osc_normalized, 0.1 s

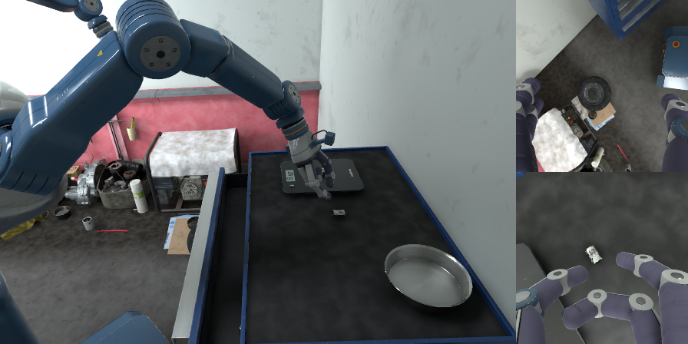R 594 -518 1044, 13 -48 -87, -97 -24 -1, 7, tips 0 -23 139, 12 23 146, -12 -22 97. L 537 234 1201, 29 -29 -91, -96 -7 -28, 126, tips 0 75 145, 12 -74 147, -12 -74 147. Camera 22 -895 1519, 58 62 -53, 71 -71 -5

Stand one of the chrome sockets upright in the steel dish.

[0.026, -0.028, -0.094, 0.072, 0.060, 0.001, 0.88, 0.000, 0.000, 0.000, 0.000, 0.000, 0.000, 0.000, 0.000, 0.000, 0.000, 0.000, 0.000, 0.000, 0.000, 0.000, -1.00, 0.000, 0.000, 0.000, 0.000, 0.000, 0.000, 0.000, 0.000, 0.000]
